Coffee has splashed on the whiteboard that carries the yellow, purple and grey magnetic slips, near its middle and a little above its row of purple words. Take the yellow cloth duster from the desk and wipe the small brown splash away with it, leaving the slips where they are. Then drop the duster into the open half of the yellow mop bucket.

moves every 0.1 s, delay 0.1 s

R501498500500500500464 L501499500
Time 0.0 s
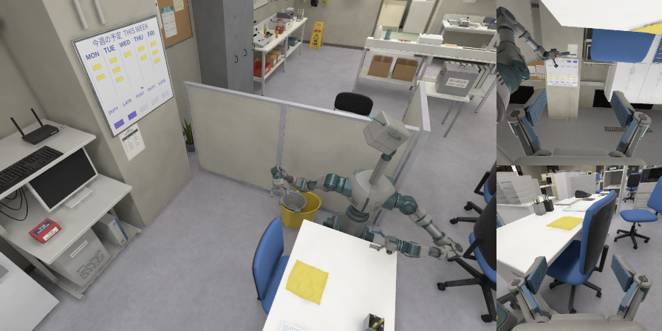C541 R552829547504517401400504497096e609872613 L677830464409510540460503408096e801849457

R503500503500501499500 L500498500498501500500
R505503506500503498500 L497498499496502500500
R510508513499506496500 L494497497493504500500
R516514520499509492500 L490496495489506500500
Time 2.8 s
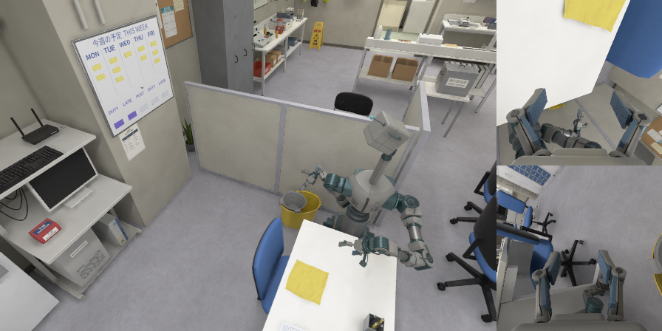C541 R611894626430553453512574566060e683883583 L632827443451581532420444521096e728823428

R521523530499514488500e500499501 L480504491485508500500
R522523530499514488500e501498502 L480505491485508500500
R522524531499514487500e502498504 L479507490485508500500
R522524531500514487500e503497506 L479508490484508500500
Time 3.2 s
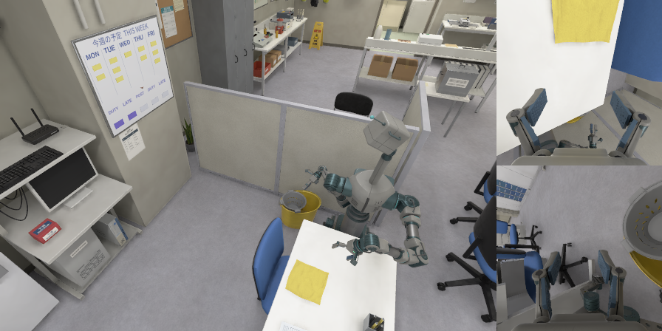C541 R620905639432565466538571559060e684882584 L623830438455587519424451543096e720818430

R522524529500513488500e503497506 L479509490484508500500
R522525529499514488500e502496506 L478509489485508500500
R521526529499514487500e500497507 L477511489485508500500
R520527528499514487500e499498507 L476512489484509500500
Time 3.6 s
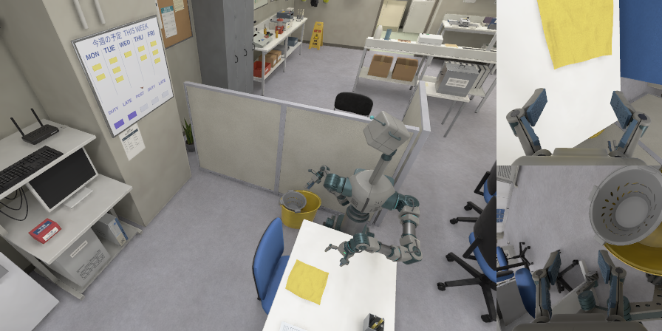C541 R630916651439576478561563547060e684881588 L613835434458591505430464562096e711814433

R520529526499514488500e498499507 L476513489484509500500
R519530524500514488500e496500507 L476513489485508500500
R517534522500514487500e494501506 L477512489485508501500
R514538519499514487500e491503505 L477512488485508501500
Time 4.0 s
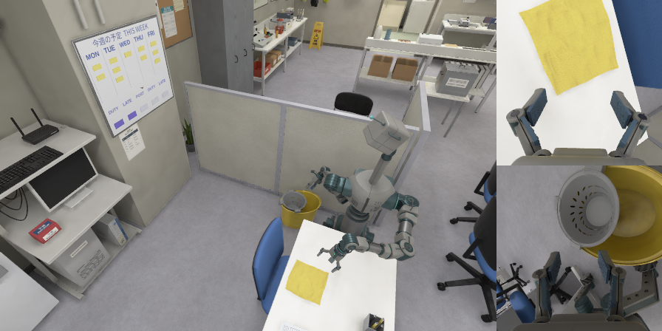C541 R638930661450586488580551532060e683880592 L603841428458590490440481577096e703813437

R510543513499514488500e488506503 L477512489485508500500
R505547507500513489500e486508499 L478511490486507500500
R501543502500510490500e486508498 L483508492489506501500
R499533500500508493500e491505499 L490505495493504501500
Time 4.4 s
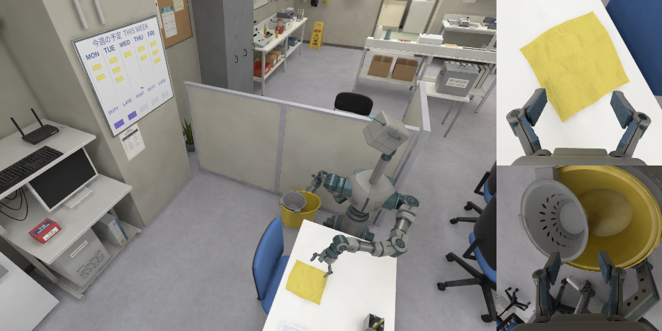C541 R641949665463593494591538515060e677883593 L593846424457588477449497586096e696812441

R499519500501505496500e497502500 L496503497496502501500
R501507500 L499500500
hold
R500499500500500500500
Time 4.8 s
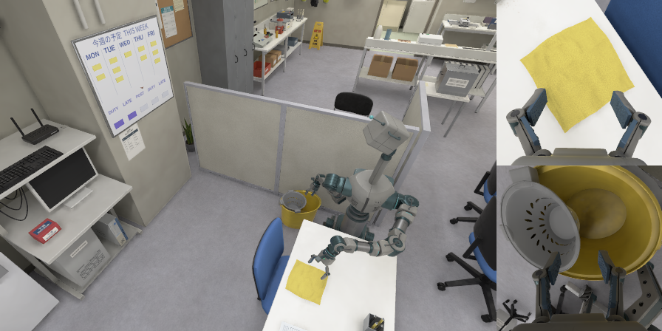C541 R641954665466594496593534511060e676883593 L592847423457587475451500587096e695813442

hold
hold
R500498501
L502497501
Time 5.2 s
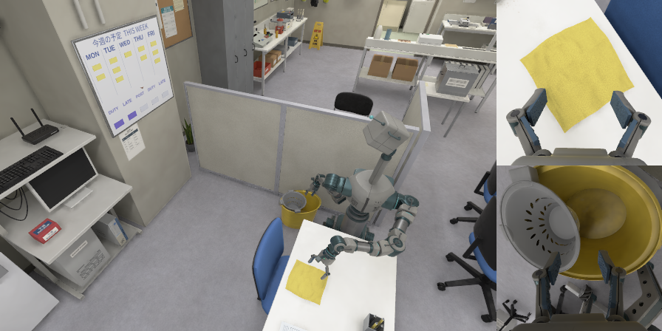C541 R641954665466594496593534511060e676883593 L592847423456587475450500587096e695813442

R501498501 L502496501
hold
hold
hold
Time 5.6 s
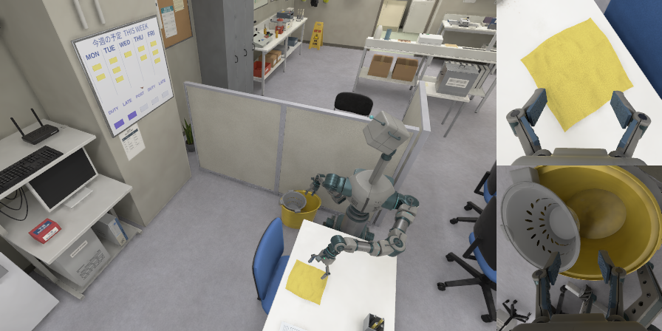C541 R641954665466594496593534511060e676883593 L592847423456586475450500587096e695813442

R497509501500499500500 L499505499
R493520502500497500500 L497511497
R490529503500496500500 L494517496
R489533503500496500500 L493519494
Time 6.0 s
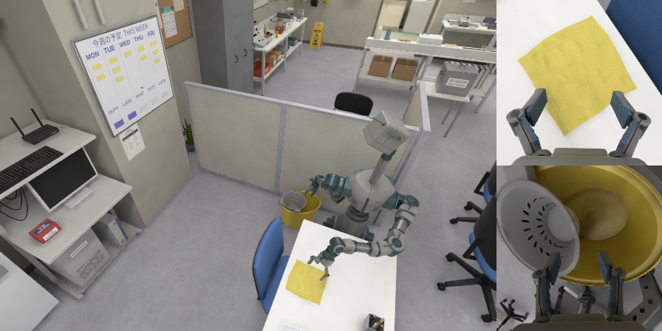C541 R639962666466594495593534514060e672883597 L590851422456587475450500587096e693815443

R489530501500497500500 L493521494
R491526500 L493520495
R492523499 L495517495
R492522499 L496513497
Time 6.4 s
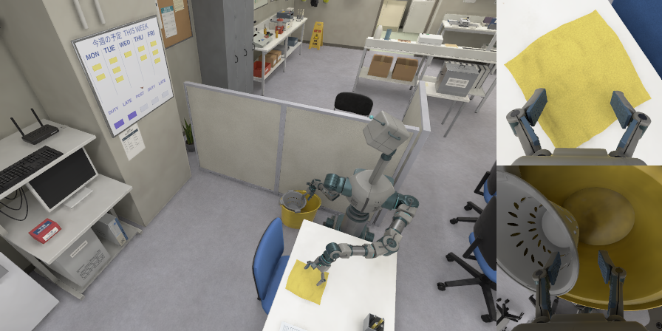C541 R634975666466594493592534517060e664883603 L587861419457587476451500587096e690819446

R493520499 L497508497
R494517499501500500460 L498506498
R497509499501500500460 L498505499
R500502500500500500460 L498505499
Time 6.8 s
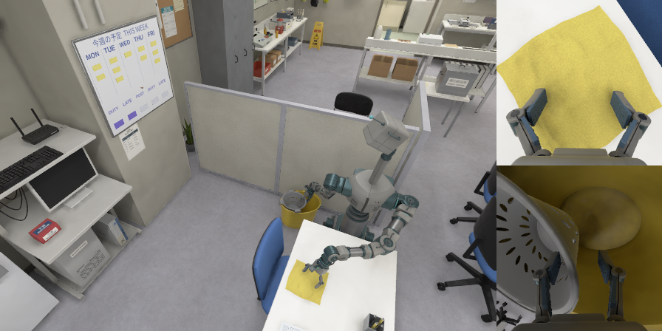C541 R631982665466594494592534517049e657883606 L585865418457587475451500587096e688821449

R501499501500500500460 L498505498
R500499501500500500469 L498504498
L499504500
hold
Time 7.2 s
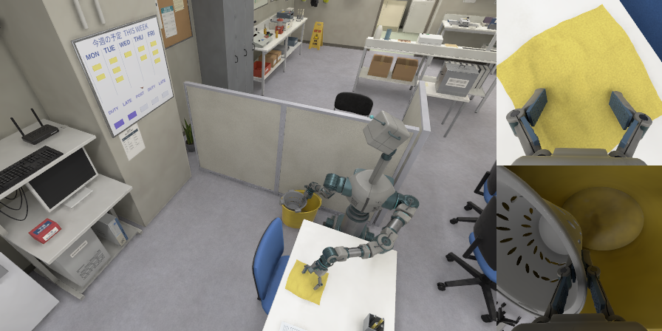C541 R631982666467594495592534518007e657883607 L584866417457586475451501587096e686821450

hold
hold
L502501502501499500490
L503498502501499500490
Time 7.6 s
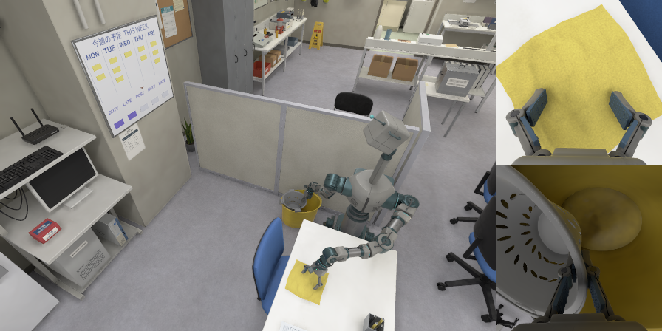C541 R631982666468594495593533518006e657883606 L584866418457587475450500587095e686821450

L503497502500500500490
R502499497 L504498501500500500490
R502490498 L504497502500500500490
R501479498 L503498501501500500490
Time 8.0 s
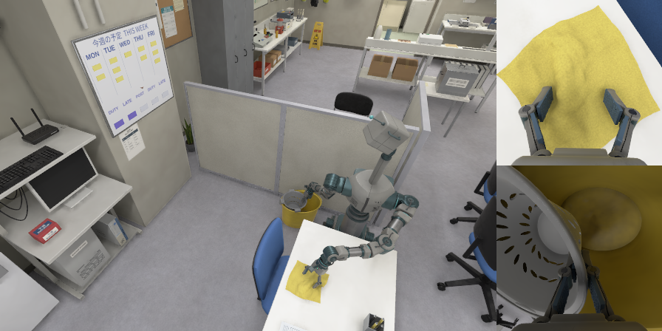C541 R632982666468595494593533517006e659883605 L585864418457586474450501587078e687821449

R498469499499498502500 L503498501501500500490
R496468497500494502500 L503499501501500500490
R495470492500488502500 L502500501500500501490
R492476489500484502500 L502500501501500501490
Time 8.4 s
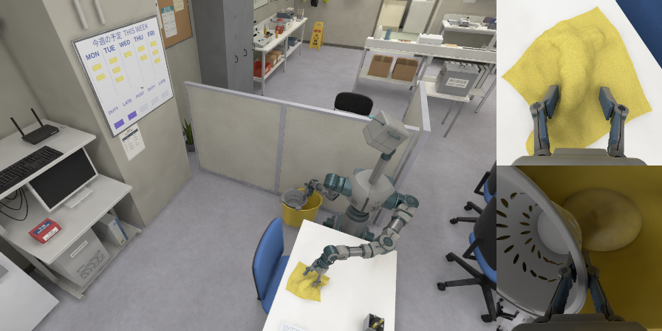C541 R630970664469595490591532526006e667883601 L585863419457586474450501587060e688820448

R491483487500482503500 L502501500501500500490
R490488486500482503500e500502497 L501502500501500500490
R490490486500482502500e498503498 L501503501501500500490
R490492486500482502500e500501501 L501503501501500500490
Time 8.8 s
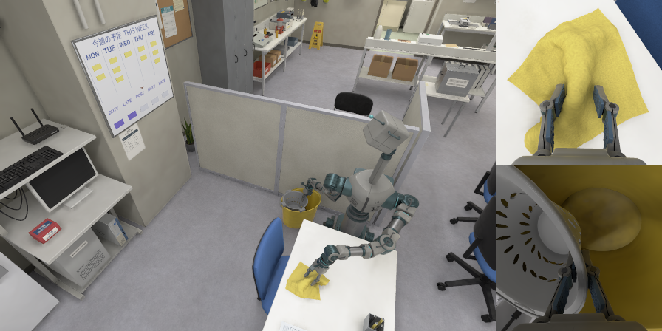C541 R626966657473595482580532550006e668883600 L586863418457586474450501587042e688820448

R491492486499482502500 L501504501501500500490
R491492486499482502500 L502502501501500500490
R490493486499482502500 L504491501501500500490e502493498
R491493487499482502500 L506477501501500500490
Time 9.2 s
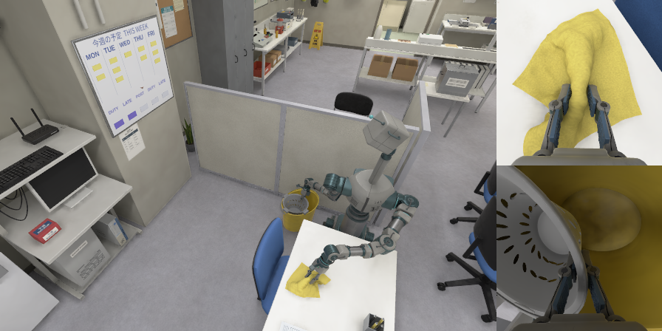C541 R621965651479595476564532570006e669883600 L586862419457587474450501587023e689819448

R491493486498481502500 L509459503500500500477
R491494487498482502500 L513449504
R491495486498482502500e494502501 L520447501498501500500
R491495487499482502500 L527450498496502499500
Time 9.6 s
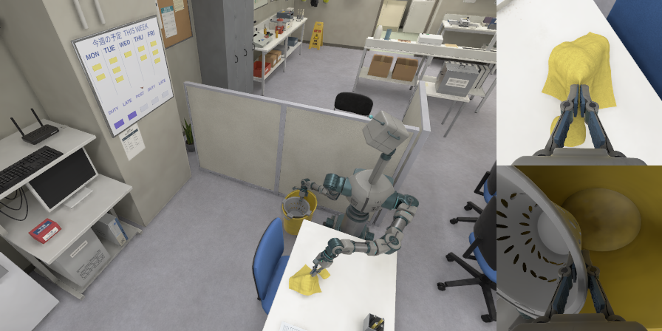C541 R617964645487594470541533585006e667883602 L591843420457586473451502587002e693810443

R491495486499482502500 L534455495493502498500e524477484
R492496487498482501500 L538458494492503498500e529477483
R491496487498482501500 L542462493491503497500
R491495487498482501500 L544466491490503497500
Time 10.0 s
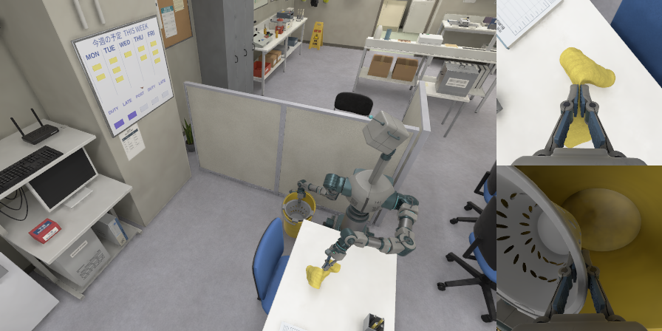C541 R613964639495594468516533593006e665883602 L606825417458584465454513588002e707801435

R491495487498482501500 L545466490489503497500
R491495487498482501500 L545466490489503497500
R492495487498482500500 L545467490489503497500
R491495487498482500500e490502502 L546468490489503497500e536482494
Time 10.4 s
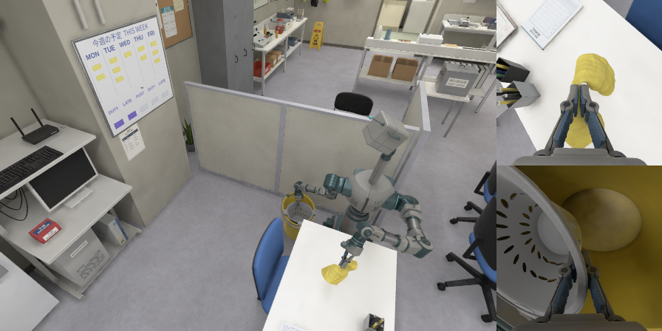C541 R609964633505594467489533594006e664883604 L624811413459578454459529586002e722795430

R491495487498482501500 L546467490489503497500
R490496486498482501500 L545466491489503497500
R491496488498482500500 L545467490489503497500
R491495487498482500500 L545467490489503497500
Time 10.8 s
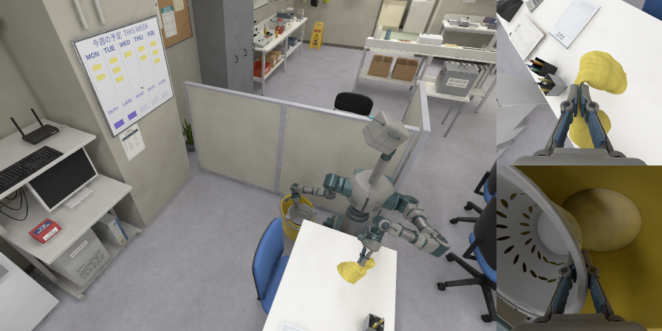C541 R605964627514594470463533587006e660883605 L643797409459572443464544582002e739788428

R491495487498483500500 L546467490489503497500
R491495487498482500500e488502501 L546466490489503497500e537488505
R490495487498482499500e487502501 L545467490489502497500
R490495487498482499500 L545467491489502497500
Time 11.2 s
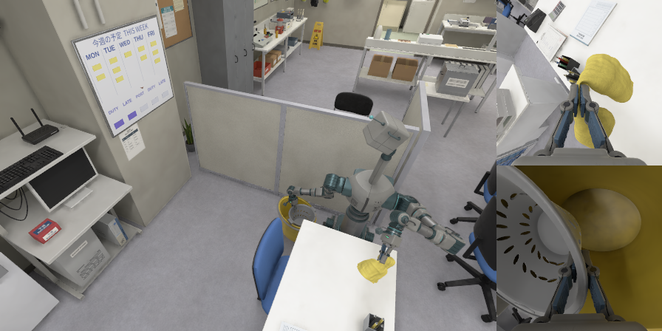C541 R600963621521594475440533573006e657883606 L662783405459563434470559575002e756784430

R491495488498482499500 L545468491489503497500
R491495488498482500500 L544467491489503497500
R490495487498483500500 L542469491490503498500
R491495488498484499500 L537472492491502498500
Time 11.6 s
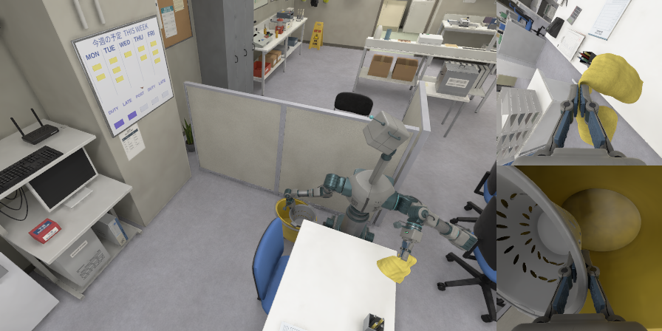C541 R596963616527594482422533554006e653883608 L680770401458554427476571566002e771783434

R493495491499487499500e489502500 L527480494493501498500e519498508
R496496494499491499500 L516488497496501499500
L507494499
R499496499 L503498500
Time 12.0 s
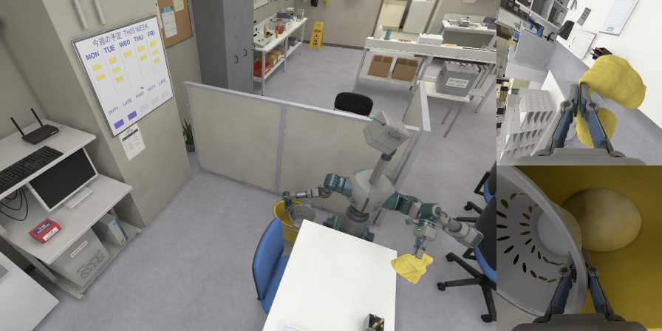C541 R594963612530594485415533542006e651883608 L688764399458550424478575562002e777782436

hold
hold
hold
hold
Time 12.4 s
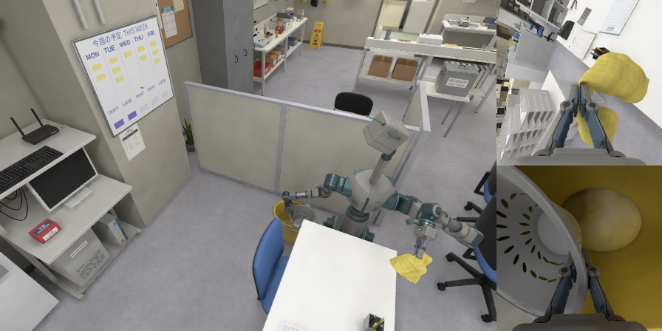C541 R594963612530594485416533542006e651883608 L688764399458550424478575562002e777782436

hold
L502500500
hold
hold
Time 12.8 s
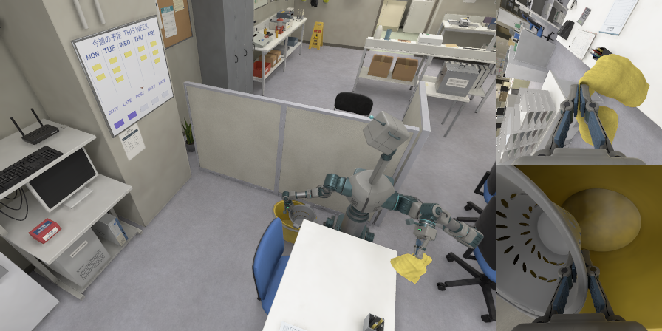C541 R594963612530594485416533542006e651883608 L688765399458550424478575562002e777782436

hold
hold
hold
hold
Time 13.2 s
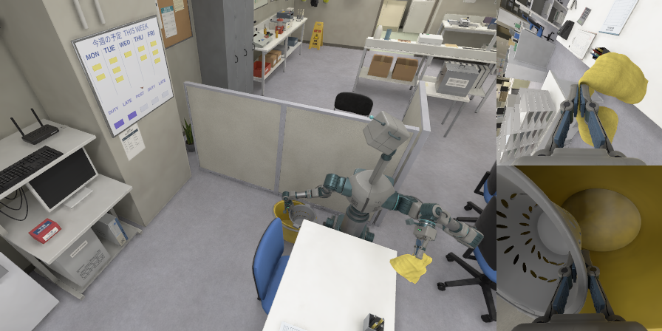C541 R594963612530594485416533542006e651883608 L688765399458550424478575562002e777782436

hold
B499499500
B493494501
B482485501
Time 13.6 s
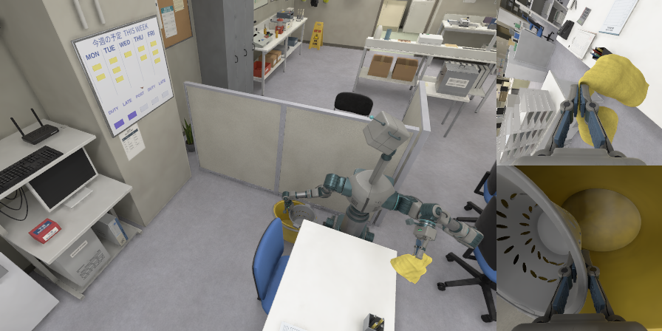C541 R594963613530594486416533542006e650883609 L688765399458550424478575562002e777782438

L501496504499500500500 B471474502
L497495507 B463467503
B460464503
B462467503
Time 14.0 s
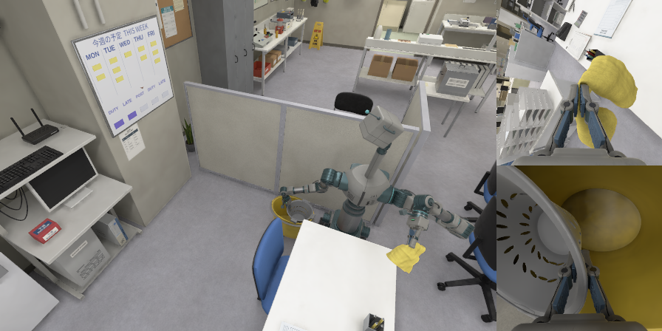C541 R588963632530594485415533541006e644883627 L684764419459550424478576562002e772782457

B469474502
L505500497 B480485501
B493494500
B500496500
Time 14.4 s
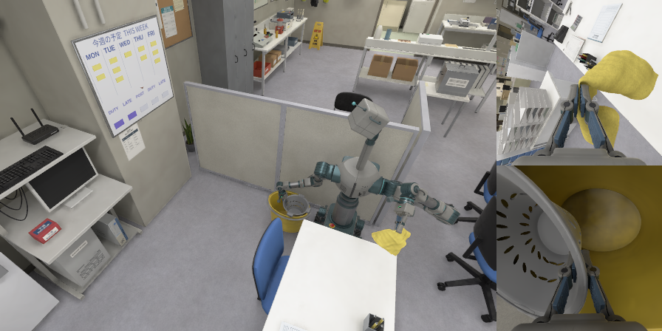C541 R584964643530594485415534541006e642883639 L680764432459550423478576561002e770783469

B502490500
B501481500
B500472500
B500464500
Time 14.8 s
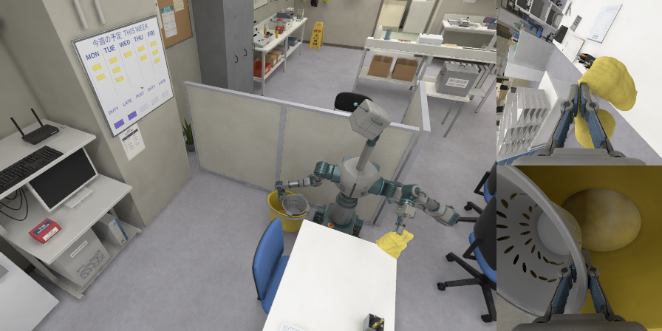C541 R579962645529595486415533541006e635883641 L677765432459550424477575562002e763782471

B501457500
B501453500
B501449500
B501444500
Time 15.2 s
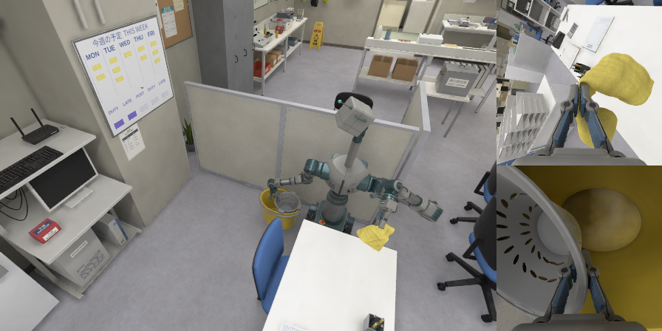C541 R560963654530594486415533541006e616884650 L656765441459550424478576561002e744782480

B501440500
B501436500
B501432500
B502429500
